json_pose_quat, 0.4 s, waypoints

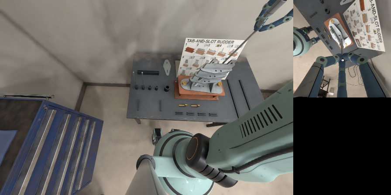R 429 -187 1263, 0 0 -100, 52 -86 0, 1, tips 0 -7 146, 8 5 146, -8 5 146. Base. Camera 29 213 1500, 37 2 -93, 5 -100 0
{"arm": {"position": [0.429, -0.187, 1.263], "rotation": [0.000, 0.963, 0.268, -0.001], "gripper": 0.001, "thumb": [0.000, -0.007, 0.146], "index": [0.008, 0.005, 0.146], "middle": [-0.008, 0.005, 0.146]}, "base": [0.000, 0.000, 0.000]}

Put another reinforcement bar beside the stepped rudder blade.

{"arm": {"position": [0.425, -0.186, 1.232], "gripper": 0.000, "thumb": [0.000, 0.003, 0.141], "index": [-0.008, -0.003, 0.135], "middle": [0.008, -0.003, 0.136]}}
